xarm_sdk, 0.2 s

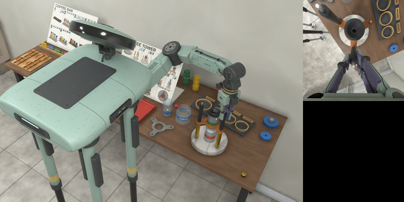R 452 -422 257, 0 0 -100, 87 -50 0, 18. Base. Camera -608 -697 1253, 63 40 -66, 55 -83 2
arm.set_servo_cartesian([451.6, -422.0, 256.8, 179.9, 0.3, 60.3])
arm.set_gripper_position(127)
base.move(0.0, 0.0, 0.0)

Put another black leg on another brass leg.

arm.set_servo_cartesian([451.6, -422.0, 250.8, 180.0, 0.1, 60.3])
arm.set_gripper_position(86)
